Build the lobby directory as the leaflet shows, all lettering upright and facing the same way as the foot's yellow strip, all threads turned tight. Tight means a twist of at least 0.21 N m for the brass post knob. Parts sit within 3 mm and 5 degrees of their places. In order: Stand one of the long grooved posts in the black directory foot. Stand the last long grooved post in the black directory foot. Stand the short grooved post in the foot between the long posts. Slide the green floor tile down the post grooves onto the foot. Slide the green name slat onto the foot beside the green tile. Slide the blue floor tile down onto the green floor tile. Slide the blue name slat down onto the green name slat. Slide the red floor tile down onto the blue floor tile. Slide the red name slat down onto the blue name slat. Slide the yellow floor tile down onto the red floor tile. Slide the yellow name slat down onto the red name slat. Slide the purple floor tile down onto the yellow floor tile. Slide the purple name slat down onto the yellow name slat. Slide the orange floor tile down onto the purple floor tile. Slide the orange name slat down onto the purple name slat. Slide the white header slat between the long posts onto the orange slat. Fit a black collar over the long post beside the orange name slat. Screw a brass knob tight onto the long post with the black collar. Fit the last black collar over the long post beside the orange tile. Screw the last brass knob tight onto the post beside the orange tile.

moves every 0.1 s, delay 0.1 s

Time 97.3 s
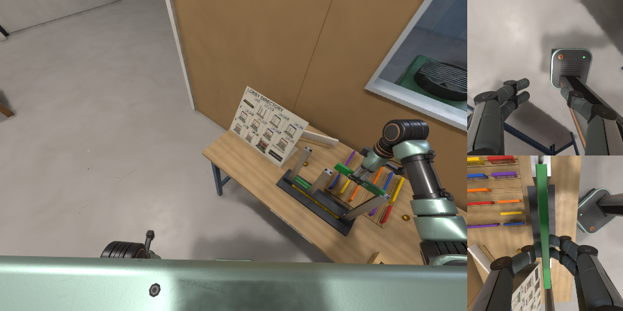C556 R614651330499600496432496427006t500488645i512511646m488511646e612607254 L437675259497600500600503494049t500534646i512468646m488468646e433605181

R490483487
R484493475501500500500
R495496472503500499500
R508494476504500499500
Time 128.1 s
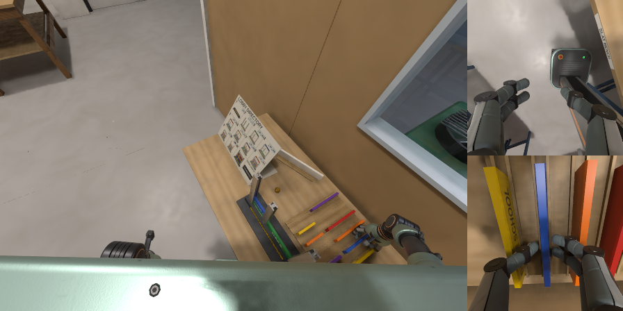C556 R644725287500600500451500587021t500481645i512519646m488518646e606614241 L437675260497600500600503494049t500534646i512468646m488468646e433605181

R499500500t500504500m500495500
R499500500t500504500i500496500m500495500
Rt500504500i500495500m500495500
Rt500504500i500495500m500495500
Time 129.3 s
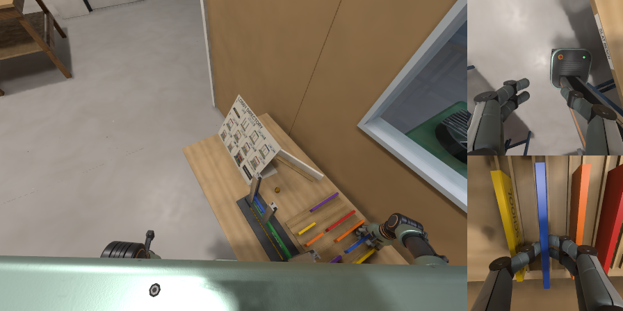C556 R644721287500600500451500587006t500488644i512511646m488511646e608613236 L437675259497600500600503494049t500534646i512468646m488468646e433605181

R484451513500483500500
R478450520500476500500
R477450523500473501500
R477450524500473501500
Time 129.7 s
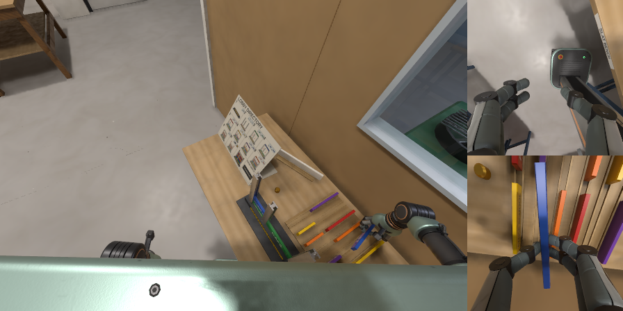C556 R638700293501600500432501573006t500488644i512511646m488510646e618603226 L437675260497600500600503494049t500534646i512468646m488468646e433605182

R477450523500473501500
R477450523500472501500
R476449523500472500500
R477450522500473500500
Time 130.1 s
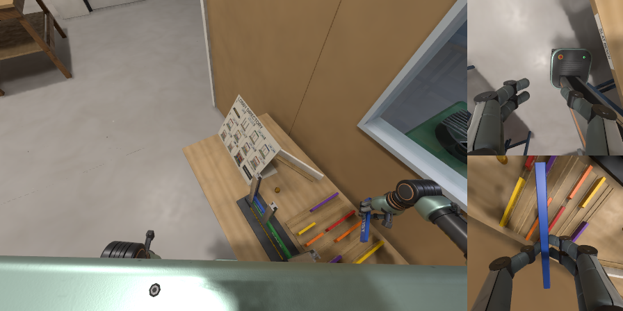C556 R628678303500600500408500538006t500488644i512511646m488510646e625593228 L437675260497600500600503494049t500534646i512468646m488468646e433605181

R476449523500473500500
R477450523499473500500
R477450522499473501500
R477451522500474501500
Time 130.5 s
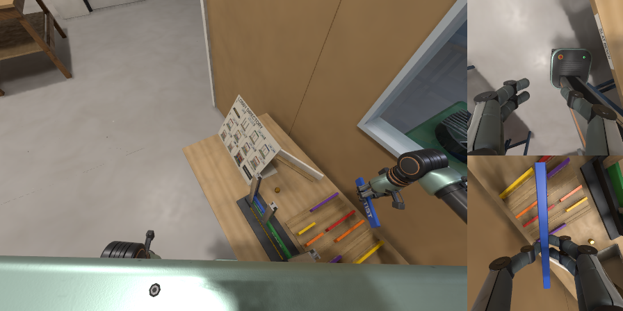C556 R619656313501600500400501498006t500488644i512511646m488510646e628589235 L437675260497600500600503494049t500534646i512468646m488468646e433605181

R480456519500477500500
R484467514500482500500
R490480508500489500500
R496493502
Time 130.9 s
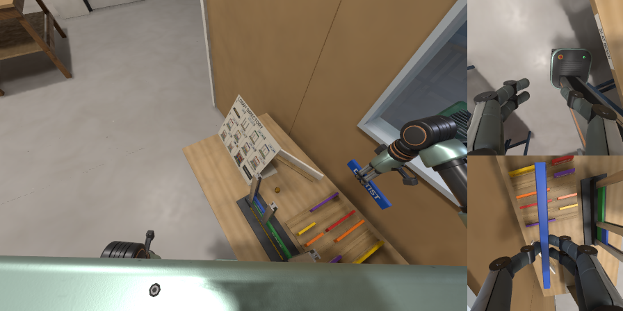C556 R610638321500600500407500464006t500488644i512511646m488510646e625594244 L437675260497600500600503494049t500534646i512468646m488468646e433605181

hold
hold
hold
hold
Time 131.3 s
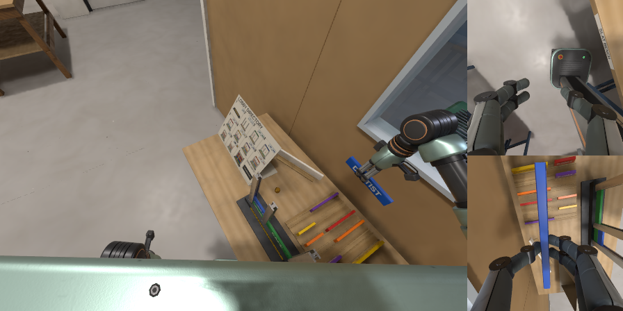C556 R610637322500600500408500461006t500488644i512511646m488510646e624595246 L437675260497600500600503494049t500534646i512468646m488468646e433605181

B496504501
B489512503
B481521505
B474529507
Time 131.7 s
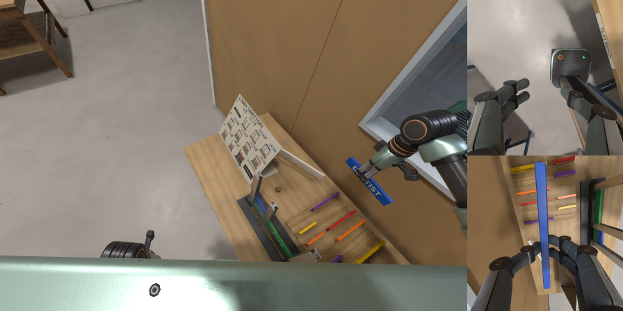C557 R609637321499600499408499461006t500488644i512511646m488510646e622595244 L436674259496600500600504494049t500534646i512468646m488468646e431605180

R494495495 B467536509
B463541511
B459545512
B458547512
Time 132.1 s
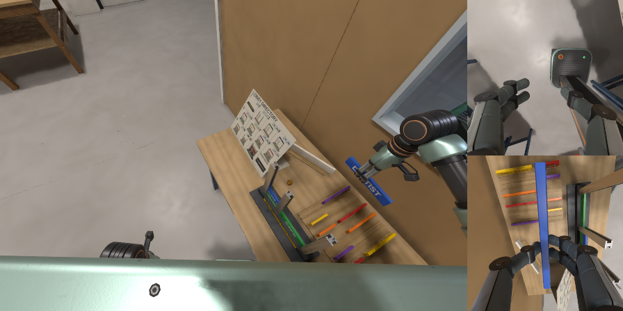C556 R609636321500600500408500461006t500488644i512511646m488510646e624595245 L436675259497600500600503494049t500534646i512468646m488468646e431604180

B457548512
B457547512
B460544512
B462542511
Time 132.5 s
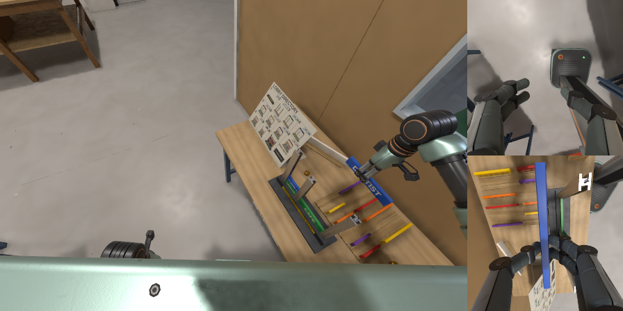C556 R610637322500600500408500461006t500488644i512511646m488510646e624595246 L437675260497600500600503494049t500534646i512468646m488468646e433605181

B467536509
B473530508
B480522506
B488513503
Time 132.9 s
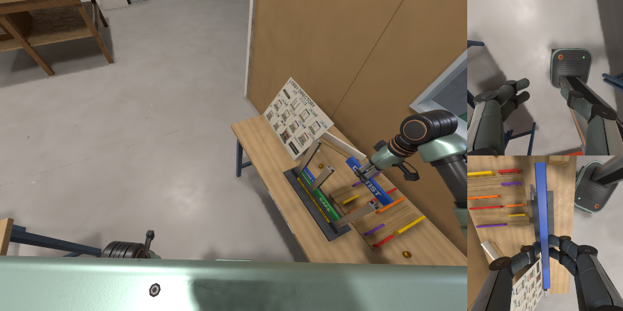C556 R610636322500600500408500461006t500488644i512511646m488510646e625596247 L437675260497600500600503494049t500534646i512468646m488468646e434605182

B495505501
hold
Ri500481490m500482492
hold
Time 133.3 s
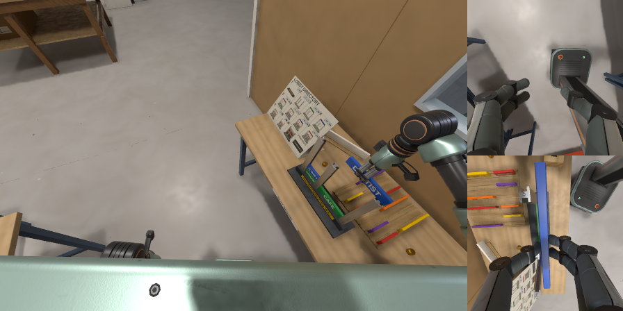C556 R610636322500600500408500461006t500488644i512511646m488510646e624595246 L437675260497600500600503494049t500534646i512468646m488468646e433605182

hold
hold
hold
hold
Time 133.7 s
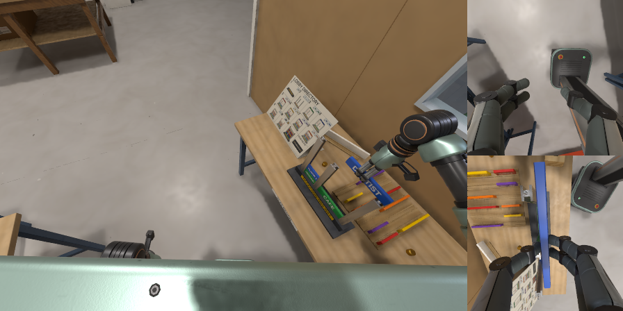C556 R610637322500600500408500461006t500488644i512510646m488511646e624595246 L437675260497600500600503494049t500534646i512468646m488468646e433605181

hold
hold
R500506499
R499512497
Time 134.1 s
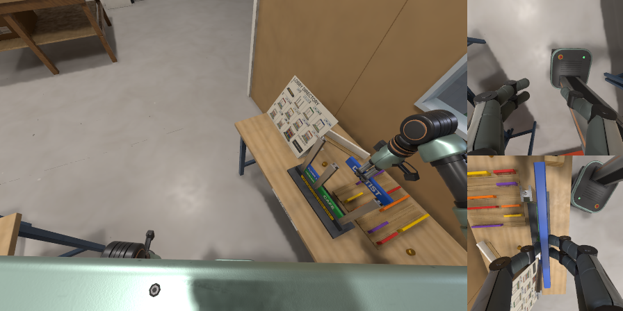C556 R610637322500600500408500461006t500488644i512510646m488511646e624595246 L437675260497600500600503494049t500534646i512468646m488468646e433605181

R499513496
R500510497
R500505499
hold
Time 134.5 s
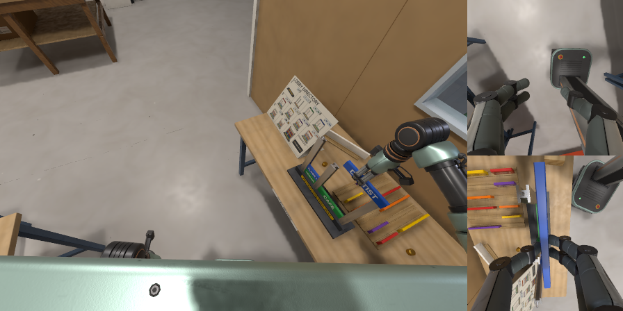C556 R610642321500600500408500461006t500488644i512510646m488511646e623597244 L437675260497600500600503494049t500534646i512468646m488468646e433605181

hold
hold
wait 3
R498498499
hold
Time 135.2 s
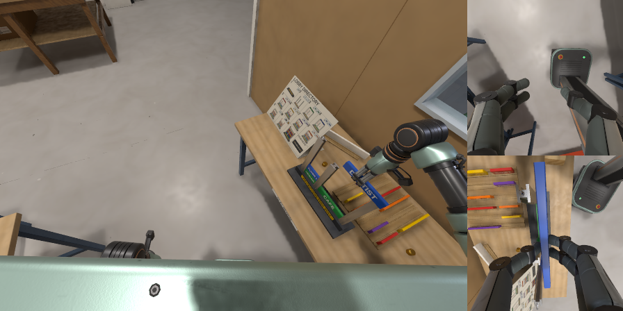C556 R610643321500600500408500461006t500488644i512510646m488511646e622598244 L437675260497600500600503494049t500534646i512468646m488468646e433605181

R499499499
hold
hold
R503501515499500501500
R506504529497500502500
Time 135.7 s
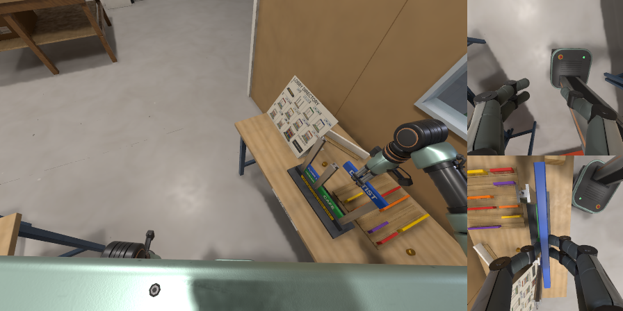C556 R610643322500600500408500461006t500488644i512510646m488511646e622598244 L437675260497600500600503494049t500534646i512468646m488468646e433605181

R508507527497500502500
R511507516
R509505506500500500500
R503503500
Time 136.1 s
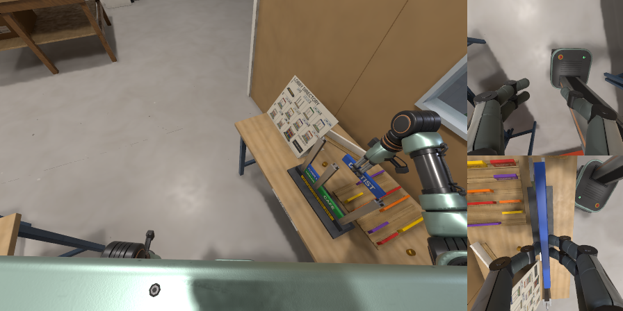C556 R615646331497600496408496461006t500488644i512510646m488511646e614605255 L437675259497600500600503494049t500534646i512468646m488468646e433605180

R500503498
R498504498
R498506499
R499507500
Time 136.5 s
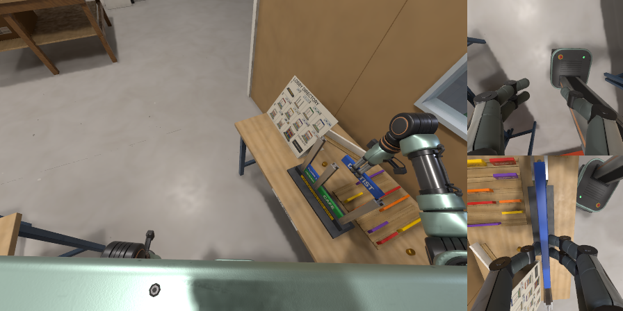C556 R615648332497600497408496461006t500488644i512510646m488511646e613605256 L437675260497600500600503494049t500534646i512468646m488468646e433605181

hold
R499500499
hold
hold
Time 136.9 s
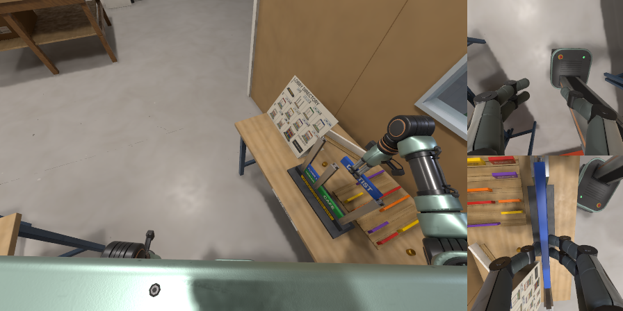C556 R615650331497600497408496461006t500488644i512510646m488511646e612606255 L437675259497600500600503494049t500534646i512468646m488468646e433605181

R500511498
R500523497
R500524497
R500519498
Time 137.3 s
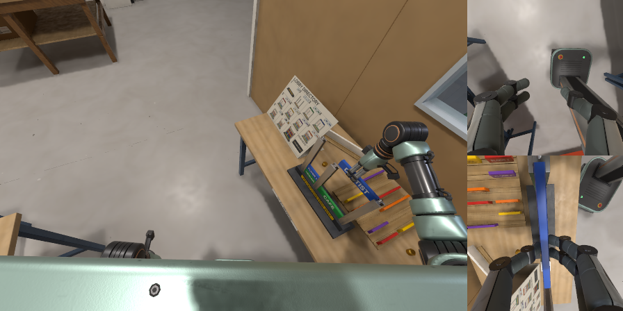C556 R615657331497600496408496461006t500488644i512510646m488511646e611608255 L437675260497600500600503494049t500534646i512468646m488468646e433605181

R499514499
R499510499
R499504499
hold
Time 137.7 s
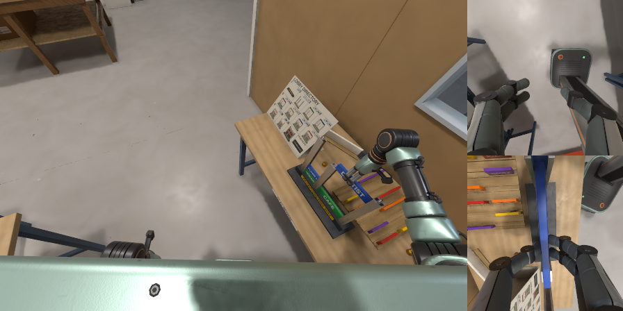C556 R615663331497600497408496461006t500488644i512510646m488511646e608610254 L437675260497600500600503494049t500534646i512468646m488468646e433605181

hold
R499509499
R499520499
R499527500
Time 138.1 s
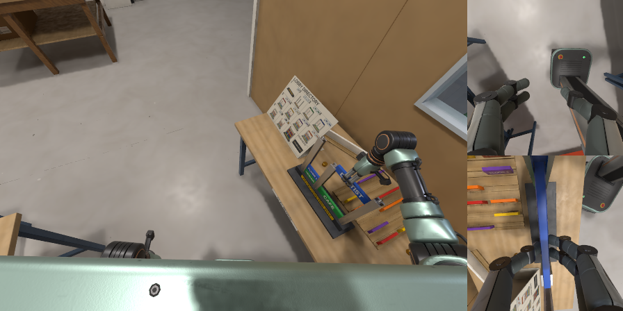C556 R615667331497600496408496461006t500488644i512510646m488511646e608611254 L437675260497600500600503494049t500534646i512468646m488468646e433605181

R499530500
R499531500
R499531499
R499531499
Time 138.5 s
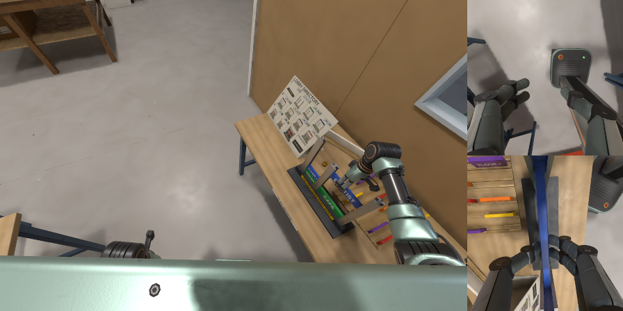C556 R615680331497600496408496461006t500488644i512510646m488511646e602614255 L437675259497600500600503494049t500534646i512468646m488468646e433605181

R499532499
R499531500
R499530500
R499529499
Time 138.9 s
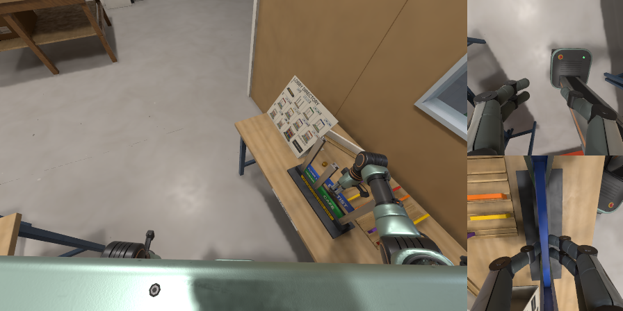C556 R615695331497600496408495461006t500488644i512510646m488511646e597616258 L437675260497600500600503494049t500534646i512468646m488468646e433605181

R500525499
R500518499
R499511500
R499504499
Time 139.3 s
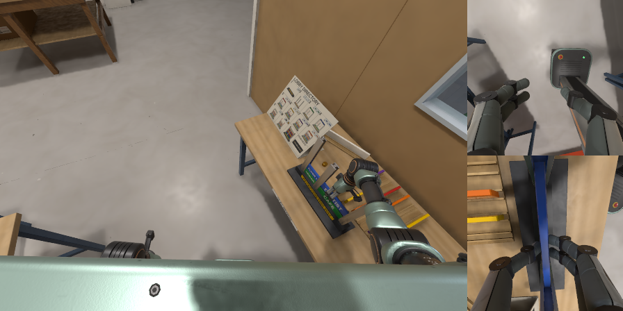C556 R615705331497600496408496461006t500488644i512510646m488511646e593617263 L437675259497600500600503494049t500534646i512468646m488468646e433605181

hold
hold
hold
hold
R501499500
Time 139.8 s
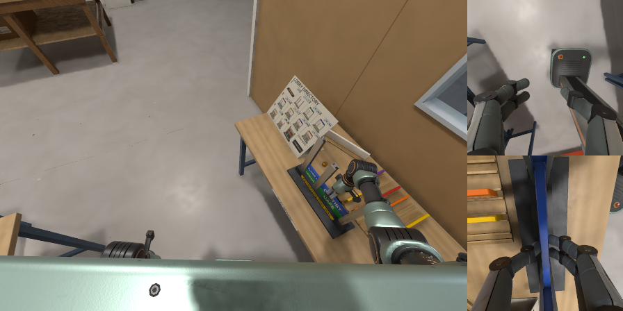C556 R615706331497600497408496461006t500488644i512510646m488511646e593617264 L437675259497600500600503494049t500534646i512468646m488468646e433605181

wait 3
Rt500512495i500490495m500490496
R500498499t500499500i500499500m500499500
R500497499t500498500i500501500m500501500
R499494499t500497500i500502500m500503500
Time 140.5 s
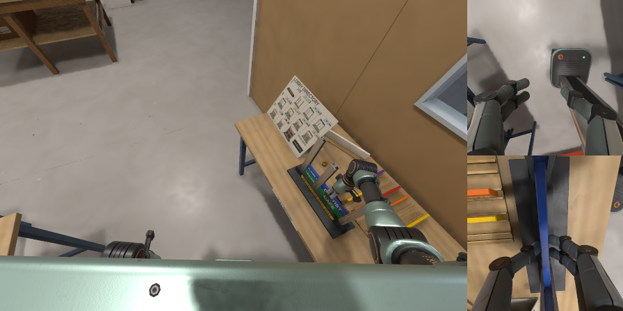C556 R615706331497600497408496461006t500487645i512511646m488511646e593617264 L437675260497600500600503494049t500534646i512468646m488468646e433605181

R497483498t500497500i500503500m500504500
R490473495t500493500i500509500m500509500
R472479487t500493500m500508500
R457491478500502500500t500495500
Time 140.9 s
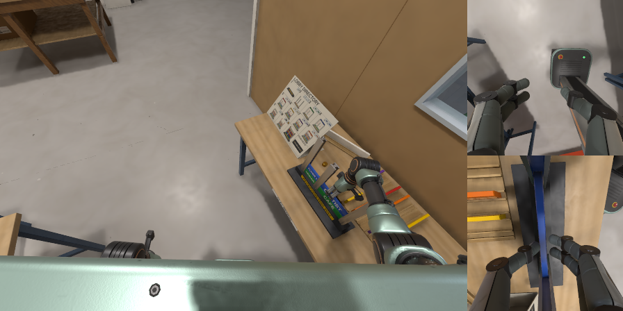C556 R615701331497600497408496461013t500484645i512514646m488514647e594618259 L437675259497600500600503494049t500534646i512468646m488468646e433605181

R462501469502511500500
R479507465503521499500
R495512463504528499500
R506514464505532499500
